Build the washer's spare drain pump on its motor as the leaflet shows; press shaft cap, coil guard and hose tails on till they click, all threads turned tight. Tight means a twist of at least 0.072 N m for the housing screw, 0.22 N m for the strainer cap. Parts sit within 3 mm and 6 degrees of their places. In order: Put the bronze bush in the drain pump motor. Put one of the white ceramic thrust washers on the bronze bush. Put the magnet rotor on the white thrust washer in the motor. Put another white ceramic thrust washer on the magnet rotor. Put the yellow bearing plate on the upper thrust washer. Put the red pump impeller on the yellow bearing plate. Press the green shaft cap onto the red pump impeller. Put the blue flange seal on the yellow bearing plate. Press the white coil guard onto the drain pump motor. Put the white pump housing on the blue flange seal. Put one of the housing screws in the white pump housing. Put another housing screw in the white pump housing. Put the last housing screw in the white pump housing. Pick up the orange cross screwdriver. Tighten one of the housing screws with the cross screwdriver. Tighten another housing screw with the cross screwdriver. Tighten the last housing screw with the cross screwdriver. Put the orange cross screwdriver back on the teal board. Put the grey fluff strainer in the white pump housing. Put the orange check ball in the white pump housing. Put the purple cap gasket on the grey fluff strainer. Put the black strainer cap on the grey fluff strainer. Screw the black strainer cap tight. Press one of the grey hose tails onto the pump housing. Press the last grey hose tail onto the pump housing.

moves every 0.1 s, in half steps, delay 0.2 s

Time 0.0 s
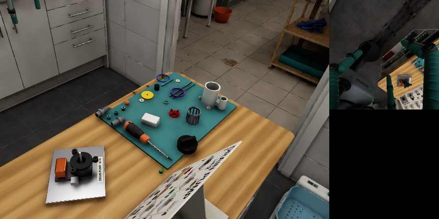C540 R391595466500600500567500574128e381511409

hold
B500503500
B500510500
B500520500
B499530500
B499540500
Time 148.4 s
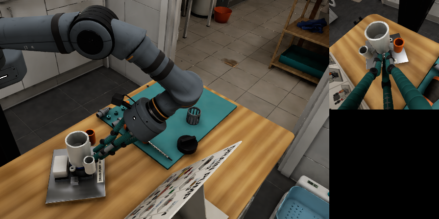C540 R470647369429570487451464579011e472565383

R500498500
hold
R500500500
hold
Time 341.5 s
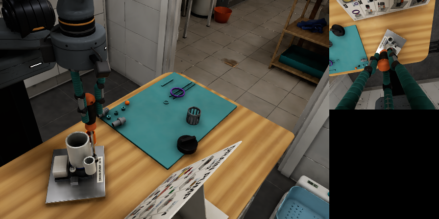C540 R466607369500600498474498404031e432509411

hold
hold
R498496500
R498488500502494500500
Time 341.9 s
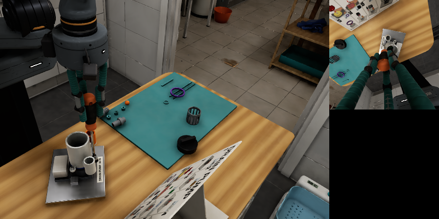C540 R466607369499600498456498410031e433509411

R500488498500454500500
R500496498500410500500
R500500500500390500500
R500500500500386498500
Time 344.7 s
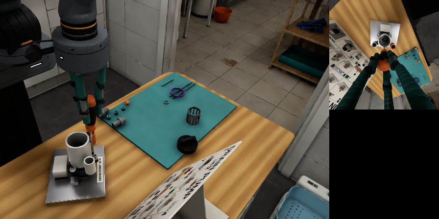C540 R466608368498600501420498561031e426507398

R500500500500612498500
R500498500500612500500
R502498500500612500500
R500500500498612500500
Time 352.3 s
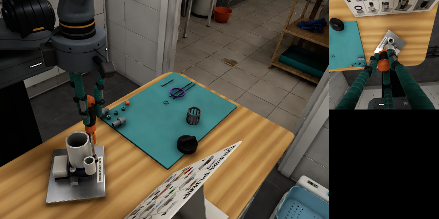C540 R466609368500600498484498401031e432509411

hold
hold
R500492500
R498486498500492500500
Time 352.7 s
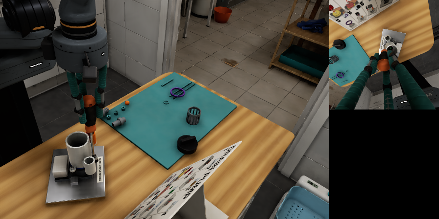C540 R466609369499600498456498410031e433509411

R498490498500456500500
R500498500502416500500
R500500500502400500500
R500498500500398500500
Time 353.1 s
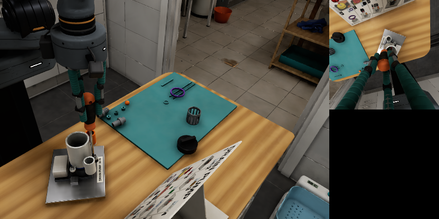C540 R466607368500600498479498402031e432509411

R500500500500396500500
R500500500500396498500e498500498
R500500500502396498500
R500498502500396500500
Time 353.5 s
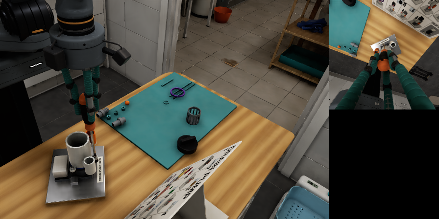C540 R466607368501600498555498416031e431508410

R500498500498396500500
R500500500500396500500
R500500500502396500500
R500500500500396500500
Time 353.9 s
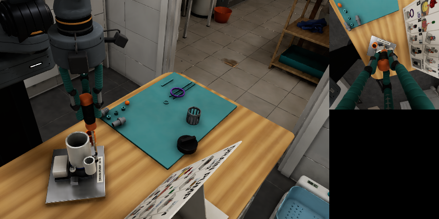C540 R466607368502600499598498481031e430507409

R500500500500394500500
R498500500500394500500
R498500500502396500500
R500500500502404500500
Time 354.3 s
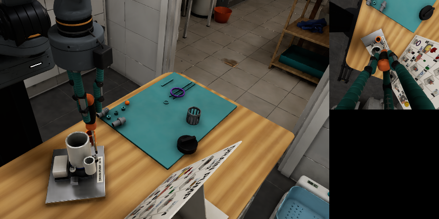C540 R466607368501600501582499558031e429507406

R500508500500442500500
R500514500500480498500
R500510502
hold
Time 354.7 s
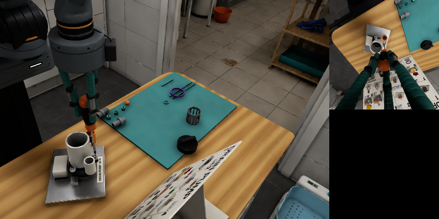C540 R466608368500600502538498592031e428507403

R500500500
hold
R500500500500506502500
R500500498500540502500
R500500498500576500500
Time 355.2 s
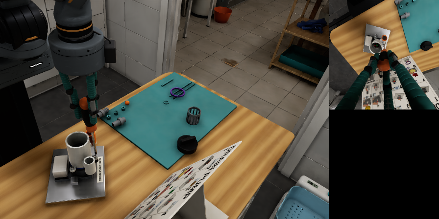C540 R466609369501600502538498592031e428507403

R500500500498576500500
R500500500496560500500
R500500498496554500500
R500500496498554500500
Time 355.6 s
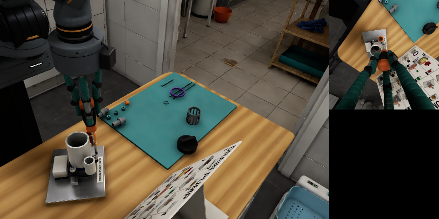C540 R466609369501600502574497568031e429507404

R500500496498552500500
R500500496496552500500
R502500498496554500500
R502500496496554500500
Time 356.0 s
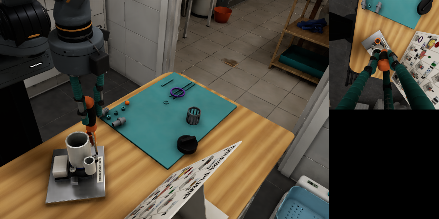C540 R466609369502600502595498532031e429507405

R502500496496552500500
R500500494494552500500
R500500494494552500500
R498502498496552500500
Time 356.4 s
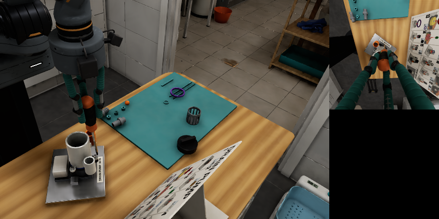C540 R466609369501600502600499492031e430508406

R498502498498554502500
R498502498498554504500
R498502498496552504500
R498502498496552504500
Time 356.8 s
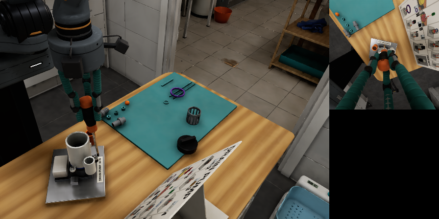C540 R466609369503600500588497452031e430508408

R498502500498554502500
R498502500500554502500
R498500500502554502500
R500500502502554502500
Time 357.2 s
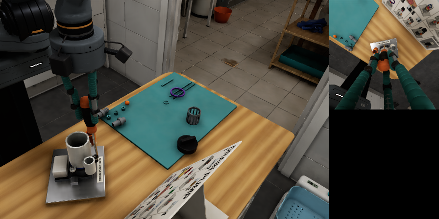C540 R466609368502600498562497421031e431508410

R500500502500552502500
R498500502500552500500
R498500502502554500500
R500500500502554502500
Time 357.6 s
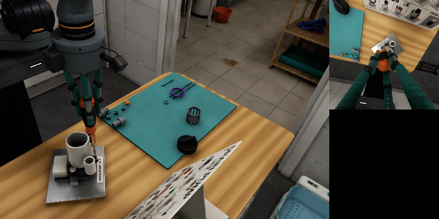C540 R466609368501600497525497403031e432508410

R500502500502554502500
R500500502502552500500
R500500502502552500500
R500500502502554500500
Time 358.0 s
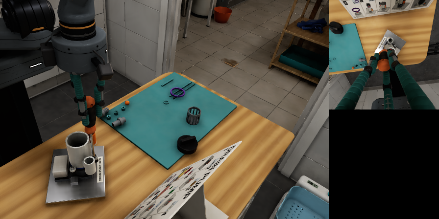C540 R466609368499600497484497401031e432509410

R500500502500554500500
R500500502500552500500
R500500500502552500500
R500500500502550500500
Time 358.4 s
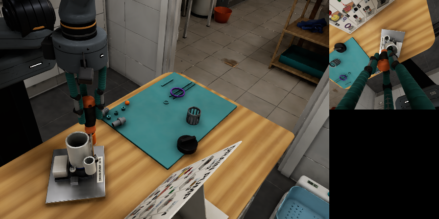C540 R466609368499600497446497416031e433509411

R500502500502532500500
R498502502
hold
hold
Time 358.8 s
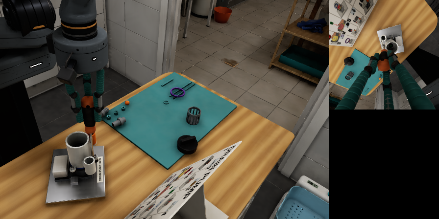C540 R466609368499600497421497439031e433510411

R500494500
R500486498502492502500
R500488498502454502500
R500496500500414500500
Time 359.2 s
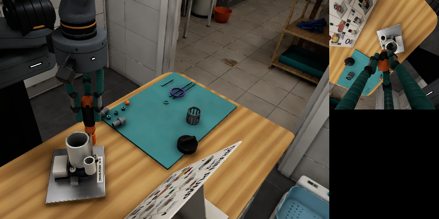C540 R466608368499600498421498439031e433509411

R500500500500396500500
R502500500500394500500
R500500500500394500500e496498502
R500498500500394498500
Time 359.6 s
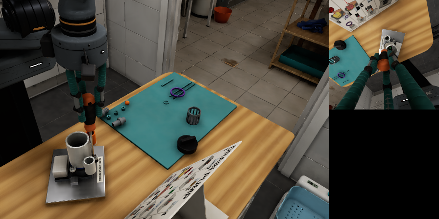C540 R466607368499600498464498407031e432509411

R500498502500394500500
R500500502500402500500
R500510500502440500500
R498516500502480500500
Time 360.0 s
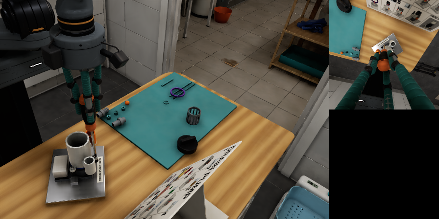C540 R466607368501600498543498410031e431508411

R498510500500496500500
hold
hold
hold
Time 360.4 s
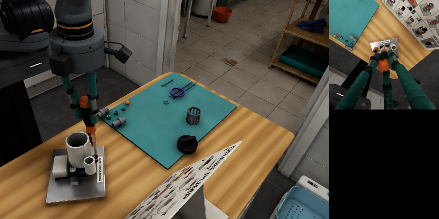C540 R466609368502600499566498425031e431508409

R500504500500524500500
R500504500500546500500
R502504500500554502500
R502504498500556502500
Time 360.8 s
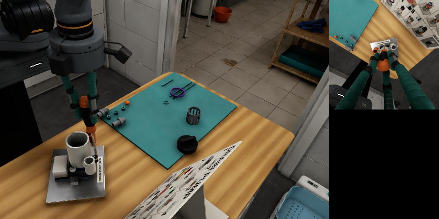C540 R466609368502600499561498421031e431508410

R500506498500556502500
R498506498500556500500
R498506498500556502500
R498506498500556502500
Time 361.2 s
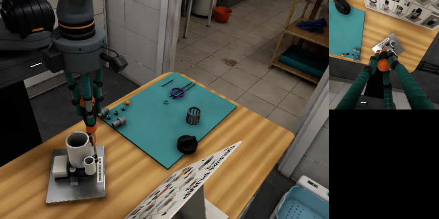C540 R467609368501600499525498403031e432508410

R498506498500554502500
R498506498500554502500
R498506498500556502500
R498506498500556504500
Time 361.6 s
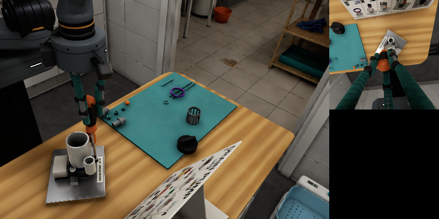C540 R466609368501600499484499401031e432509410

R498506500500556504500
R498506500500556502500
R498506500500556502500
R498506500500552502500
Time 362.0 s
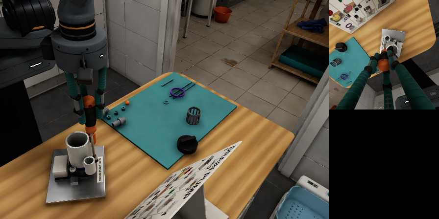C540 R466609368500600498446499416031e433509410

R498506500500532502500
hold
hold
R500496500
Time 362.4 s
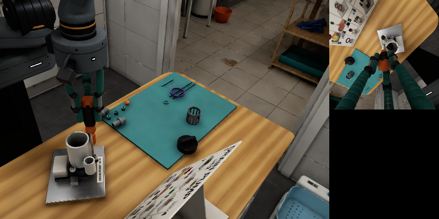C540 R466609368500600498421499439031e433510411

R500488500502494502500
R502488498500456502500
R500496500500416500500
R500500502500396500500
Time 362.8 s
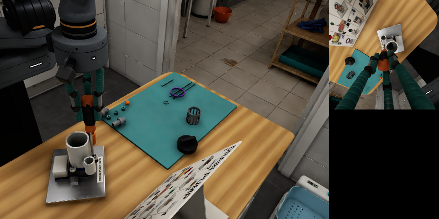C540 R466608368499600499422498438031e433510411

R500500502500394500500
R500498502500394500500
R500500502500392498500
R498500500500394498500
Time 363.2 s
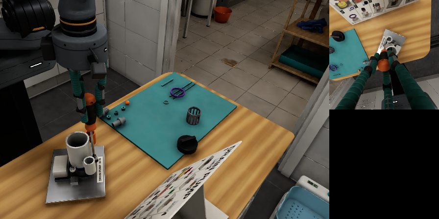C540 R466607368499600498483498402031e432509411

R498500500500402500500
R500508500500438500500e504502498
R500516500502478500500
R500510502
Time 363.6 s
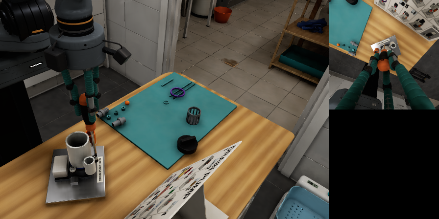C540 R466607368501600498558498419031e430508410

hold
hold
R500504500500524502500
R500504500500548502500
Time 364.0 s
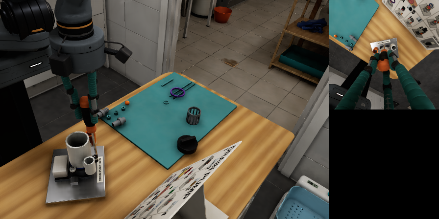C540 R466609368502600499566498425031e431508409

R500504500500556500500
R500504500500556500500
R500504498500556502500
R500504498500556502500
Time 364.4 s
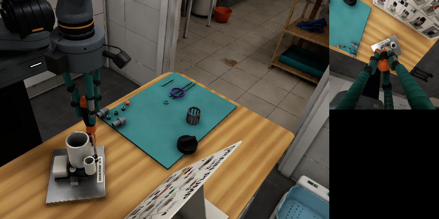C540 R466609368501600499543498410031e432508410

R500504498500556502500
R498504500500556502500
R498504498498556502500
R498504498500556502500
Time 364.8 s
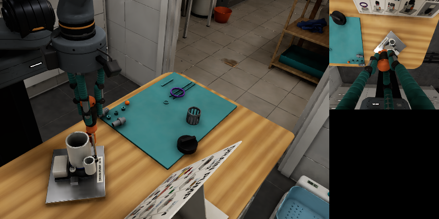C540 R467609368501600499503499400031e432509410

R498504498500556502500
R500504498500556502500
R498504500500556502500
R498504500500556502500
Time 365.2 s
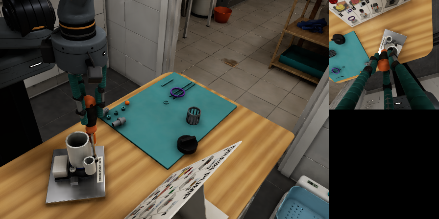C540 R466609368500600499462499407031e433509410

R498504500500556502500
R498506500500552502500
R498506500500534502500
hold
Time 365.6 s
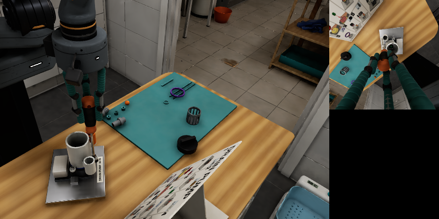C540 R466609368499600499428499431031e434510410

hold
R500496500
R500488500500494502500
R500488500500456500500
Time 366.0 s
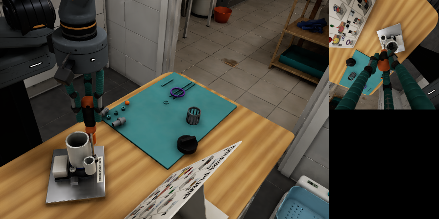C540 R466609368499600498419498442031e434510411

R500494500500414500500
R500498502500396500500
R500500502500394500500
R500500502500394500500
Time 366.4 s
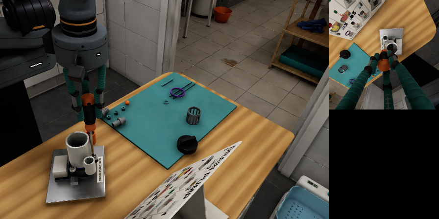C540 R466607368499600498443498418031e433509411

R500500502500394500500
R500500500500392500500
R498502502502400500500
R498508502502440498500
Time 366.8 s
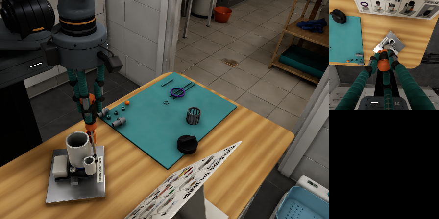C540 R467607368500600498520498402031e431508411

R498514500500480498500
R500510500
hold
hold
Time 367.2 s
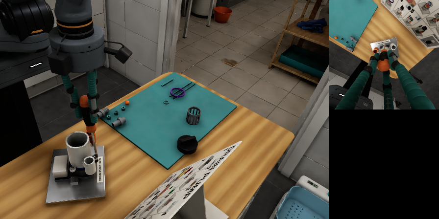C540 R466609368502600499563498423031e431508409

hold
R500504500502522500500
R500504500502546500500
R502504500500554502500
